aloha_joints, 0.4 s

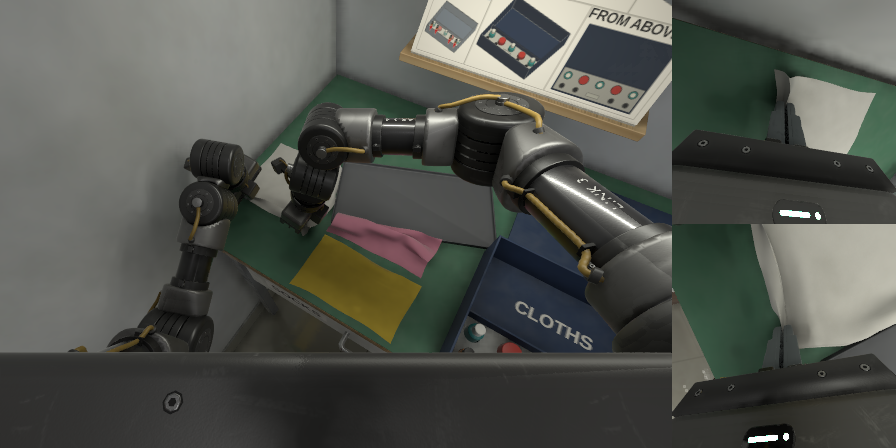R joints 73 -3 -96 81 -67 -22 110, 484 82 25, 14 22 -97, 85 -52 0, 2. L joints 17 2 -11 102 1 -99 70, 561 212 25, 34 2 -94, 82 -50 29, 2. Torso joints 769. Base. Head 0 60. Camera 117 0 648, 50 0 -87, 0 -100 0
[0.295, 0.030, -0.187, 1.784, 0.015, -1.731, 1.222, 0.02, 1.268, -0.050, -1.680, 1.411, -1.177, -0.386, 1.920, 0.02, 0.769, 0.000, 0.000, 0.000, 0.001, 1.046]

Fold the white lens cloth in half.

[0.171, 0.050, -0.137, 1.929, 0.016, -1.715, 1.175, 0.00, 1.244, -0.103, -1.707, 1.476, -1.197, -0.445, 2.044, 0.00, 0.769, 0.000, 0.000, 0.000, 0.003, 1.046]
